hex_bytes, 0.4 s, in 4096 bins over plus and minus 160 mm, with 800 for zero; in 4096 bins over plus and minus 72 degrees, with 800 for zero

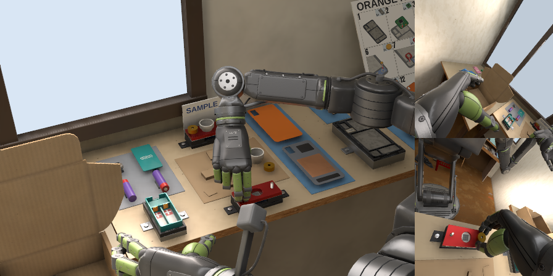R 33 856 1081, 0 100 -1, 2 -1 -100, 21, tips 16 27 125, 23 64 125, 6 62 125, -10 40 65, -21 39 59. L -82 611 665, -12 38 92, 99 9 9, 96, tips 15 12 123, 21 -106 124, 4 -106 125, -13 -107 122, -28 -104 102. Base. Camera 900, -2 56 83, 100 4 0

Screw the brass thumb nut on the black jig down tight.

8007F78077FB809C35F9B8148797DB7FD7C77E57FA7BF7E78017FF7CF8088007E480B80C807800800800000800800800800800800800800800800800800800800800800800800
